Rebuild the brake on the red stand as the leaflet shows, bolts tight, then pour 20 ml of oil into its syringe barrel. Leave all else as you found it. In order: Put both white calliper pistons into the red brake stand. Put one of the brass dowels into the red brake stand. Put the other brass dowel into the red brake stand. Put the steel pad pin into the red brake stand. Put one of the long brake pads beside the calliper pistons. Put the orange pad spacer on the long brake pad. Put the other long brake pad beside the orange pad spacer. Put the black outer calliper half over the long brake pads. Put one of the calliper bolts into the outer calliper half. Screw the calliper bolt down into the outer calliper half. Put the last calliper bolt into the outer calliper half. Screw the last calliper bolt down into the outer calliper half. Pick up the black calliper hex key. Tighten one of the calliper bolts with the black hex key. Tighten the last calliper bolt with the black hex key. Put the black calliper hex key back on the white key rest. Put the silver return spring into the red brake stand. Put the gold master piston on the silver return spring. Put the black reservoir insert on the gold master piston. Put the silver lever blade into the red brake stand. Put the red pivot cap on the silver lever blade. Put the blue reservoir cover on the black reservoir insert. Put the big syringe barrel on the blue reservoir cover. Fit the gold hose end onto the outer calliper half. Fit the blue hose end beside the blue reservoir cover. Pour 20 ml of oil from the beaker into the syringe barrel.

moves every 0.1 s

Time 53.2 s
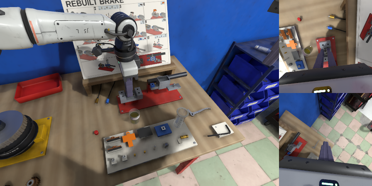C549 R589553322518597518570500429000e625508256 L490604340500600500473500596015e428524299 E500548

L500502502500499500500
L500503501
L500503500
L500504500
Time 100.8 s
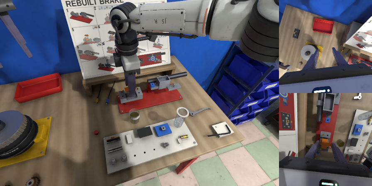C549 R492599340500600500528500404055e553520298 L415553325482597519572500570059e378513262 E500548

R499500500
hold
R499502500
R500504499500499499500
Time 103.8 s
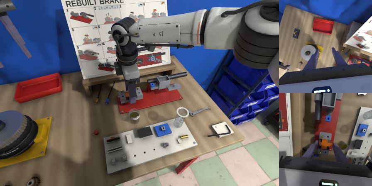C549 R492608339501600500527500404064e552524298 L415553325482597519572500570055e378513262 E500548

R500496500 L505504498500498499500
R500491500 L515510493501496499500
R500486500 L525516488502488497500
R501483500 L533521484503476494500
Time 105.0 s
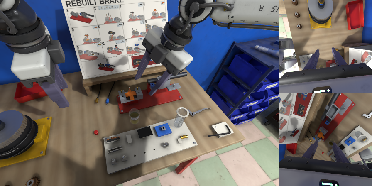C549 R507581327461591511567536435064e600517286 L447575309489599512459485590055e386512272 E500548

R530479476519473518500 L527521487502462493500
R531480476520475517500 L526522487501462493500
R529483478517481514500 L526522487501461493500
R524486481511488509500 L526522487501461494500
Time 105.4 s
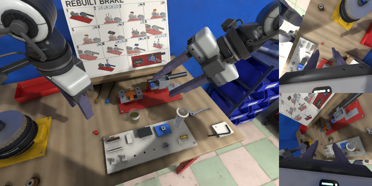C548 R520572317435574517570567476064e626529264 L459584304493599509415489552055e391513278 E500548

R516491487505494504500 L526523488500461494500e518499514
R507497494 L525524488499462494500
L525526488499463495500
L526531487499465496500
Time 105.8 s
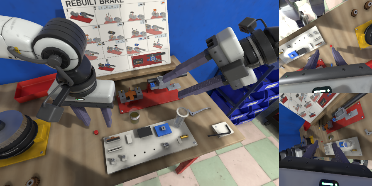C548 R524569314431571517569571483064e630531257 L469594299496600506400496505055e400513285 E500548

R500500501500500500500 L523531489500474497500
L515527493500486498500
R500500500 L507518496500494498500
L502508499
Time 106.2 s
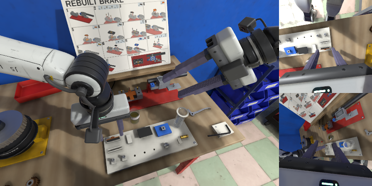C549 R524569314431571517569571483064e630531257 L477606295498600504404499473055e406518290 E500548

hold
L500499500
hold
hold
L500506501
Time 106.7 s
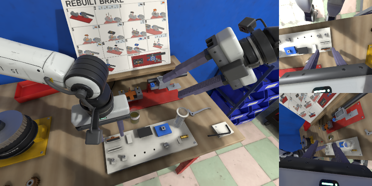C549 R524569314431571517569571483064e630531257 L478607294499600504404500472055e406518290 E500548

L500512501
L500514500
L500513500
L500511500
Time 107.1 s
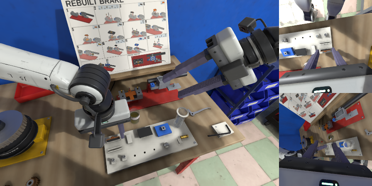C549 R524569314431571517569571483064e630531257 L478612295499600504404500472055e407521291 E500548

L500509500
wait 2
L500500500
hold
R500500500500500500486 L500500500500500500460
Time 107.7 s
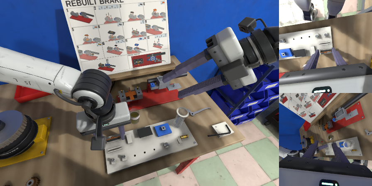C549 R524569314431571517569571483064e630531257 L478615295499600505404500472055e407523292 E500548

L500500500500500500460
L500500500500500500460
hold
hold
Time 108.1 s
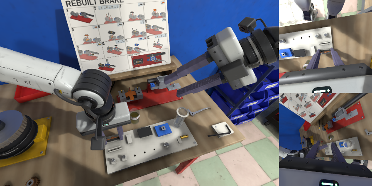C549 R524569314431571517569571483050e630531257 L478615295499600505404500472045e407523292 E500548

L500500500500500500490
R498501500 L500499500500500500490
R489505499500498500500 L500492500500500500490e502493499
R477510497500496500500 L500484500500501500500e499489497
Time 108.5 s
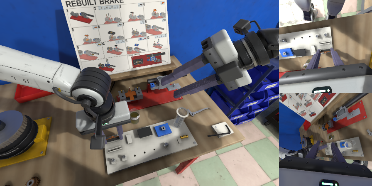C549 R522570314431571516569571484050e629531259 L478614295499600504404500472044e407522292 E500548

R462517495500492500500e480498531 L501482503500509497500e490491493
R452523494500488499500e471500541 L503483505500518493500
R449525495500486500500e465505543 L504485507501526490500
R452526495500487501500 L504487507503531488500
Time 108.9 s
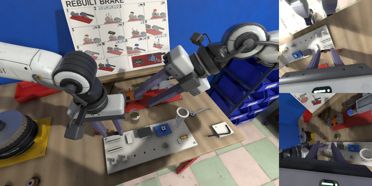C549 R501581311430571502571570497050e618531275 L479605297511599504401511502044e401520287 E500548

R464522496500491501500 L505489508505534486500
R476516498 L505490508507534486500
R489508500500499500500 L506490509509534486500
R497502500 L506490509511534486500
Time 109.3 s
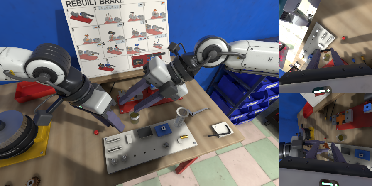C548 R492587310430571498571570501050e609535283 L481601301534594503419528552044e388526279 E500548

L506491509513533486500
L505491509515531486500e484513483
L506491510517530486500e486511484
L506491510518530486500
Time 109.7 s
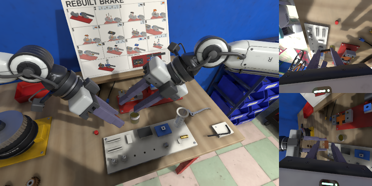C548 R492586310429571498571571501050e609534283 L484597305555584503459524588044e380532272 E500548

L506492509519529487500
L506491510520526487500
L507491510517520489500
L506491510512513493500
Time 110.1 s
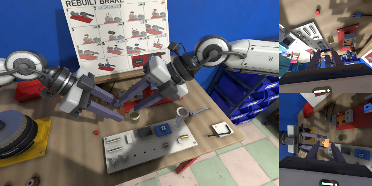C548 R492586310429571498571571501050e609534283 L487593309569572502494503600044e377538268 E500548

L504495507506506497500
L502499502502502499500
hold
hold
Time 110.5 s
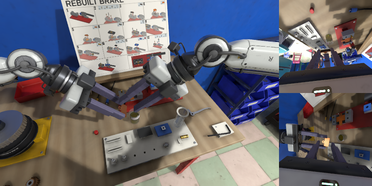C548 R492586310429571498571571501050e609534283 L487592310571571502498500600044e377539268 E500548

R496505500
R492509499501500500500
R491510499
R491509500
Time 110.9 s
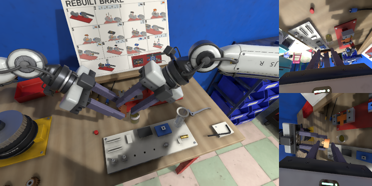C549 R488590310429571499571571502050e607535285 L487592310571571502498500600044e377539268 E500548

R492508500
R494506500
R497503500
R499501500
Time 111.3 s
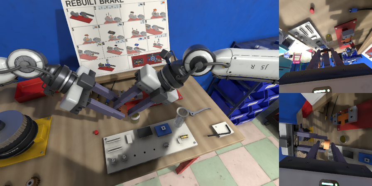C549 R486592310430571499571570502050e605536287 L487592310571571502498500600044e377539268 E500548

hold
hold
R500500500500500499460
R500500500500500499460
R500500500500500500460
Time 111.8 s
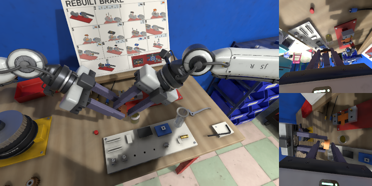C549 R486592310430572499571570502050e604536287 L487592310571571502498500600044e377539268 E500548

hold
hold
R500500500500500500465
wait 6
L500500500500500500515
hold
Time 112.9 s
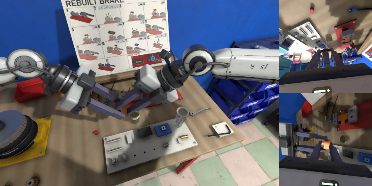C549 R486592310430571499571570502034e604536287 L487592310571571502498500600044e377539268 E500548

hold
hold
L497497500
L493493500
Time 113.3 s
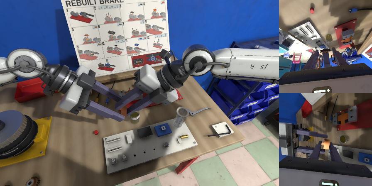C549 R486592310430571499571570502034e604536287 L487591310571571502498500600059e377539267 E500548

R502497500 L490490499
R506494500 L488488499
R510491504498502498500 L483485500501501501500
R511490510495505496500 L478481501502502503500
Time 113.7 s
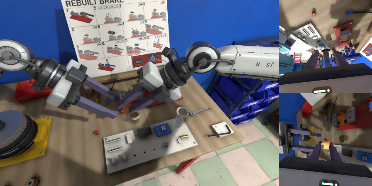C549 R489590311431572499572569500034e606535286 L481586310570571502498499600059e374538263 E500548

R510492517491511491500e490479505 L469478504505505508500
R506497521486517486500 L459475507510509516500
R503501524484522483500 L452474509514513523500e501476499
R502503525484526481500 L449474511515516527500
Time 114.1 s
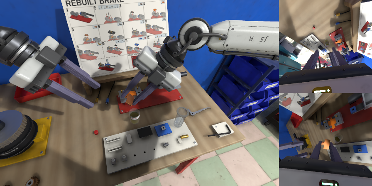C549 R492588319445583498580552470034e597525290 L464575313554584505512486598059e372531260 E500548

R501504525486528481500 L448475512513518528500
R500506525488529481500 L448476512511519529500
R499507525490529481500 L448476513510520529500
R499508524492530481500 L448476514508520530500e510479508
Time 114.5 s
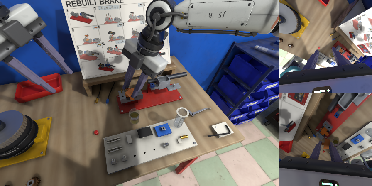C549 R492591330471596499568520430034e577517295 L442565318518598512546481587059e376522263 E500548

R499509524495530482500 L448477513506519529500e510479506
R499511523498529483500 L449478513504517526500e507484503
R498513519499524486500 L456482512502512520500e503486498
R498516514500516491500 L467487509501506511500e500487493
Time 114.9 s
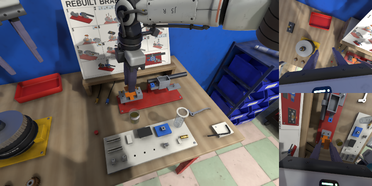C548 R491595340495600499535501406034e555516297 L421555324486597518570497571059e378515264 E500548

R500514509501509495500 L479491506500502505500e499491493
hold
R500501501
hold
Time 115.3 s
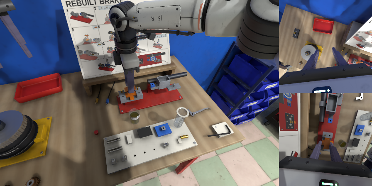C549 R491599342500600500528500404034e550518297 L415553325482597518571500570059e378513262 E500548

hold
R500502500499499500500
R500504500499499499500
R500506500
